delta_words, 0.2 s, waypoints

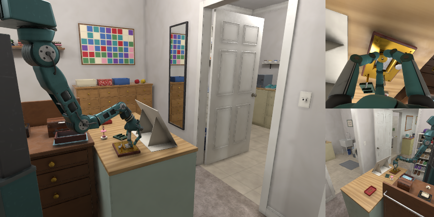R -185 487 1119, 0 100 0, -97 0 -25, 17, tips 0 -10 152, 17 10 153, -18 10 151. Base. Camera 545, 0 23 97, 100 -1 0

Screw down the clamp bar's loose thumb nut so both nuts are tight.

R left 3 up 1 away 1 cw 14 close 15t500507496i487492493m511493495 B500500500
